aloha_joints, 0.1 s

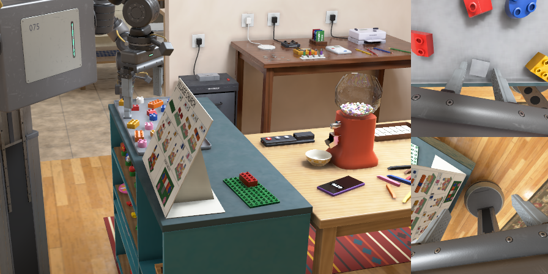R joints 141 -1 -131 108 -36 38 -161, 455 -38 363, 0 0 -100, 0 -100 0, 110. L joints 80 138 -138 100 -35 0 -99, -117 637 25, 0 -1 -100, 54 -84 1, 44. Torso joints 775. Base. Camera 1295 -1184 803, -47 81 -36, 86 51 2
[1.403, 2.409, -2.416, 1.739, -0.608, -0.008, -1.732, 0.40, 2.463, -0.024, -2.279, 1.883, -0.627, 0.658, -2.813, 1.00, 0.775, 0.000, 0.000, 0.000]

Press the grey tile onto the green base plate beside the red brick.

[1.420, 2.404, -2.434, 1.726, -0.604, -0.012, -1.736, 0.40, 2.463, -0.024, -2.279, 1.883, -0.627, 0.658, -2.813, 1.00, 0.776, 0.000, 0.000, 0.000]
